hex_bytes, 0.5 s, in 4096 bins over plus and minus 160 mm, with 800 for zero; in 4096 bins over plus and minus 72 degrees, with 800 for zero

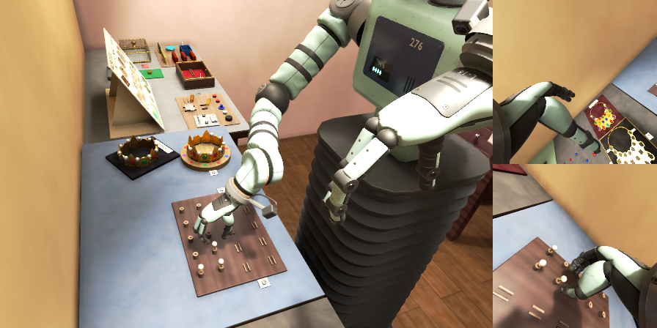R -36 592 502, 0 100 1, -97 1 -24, 27, tips 13 20 105, 20 59 105, 6 59 105. L 129 189 217, 0 100 0, 94 0 35, 81, tips 13 10 103, 18 -89 104, 3 -90 105. Base. Camera 651, 3 61 79, 100 -6 0

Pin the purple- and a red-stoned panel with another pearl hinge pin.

80F7FE86A800800800AC38008008008008008008008008008048017FF800800800000800800800800800800800800800800800800
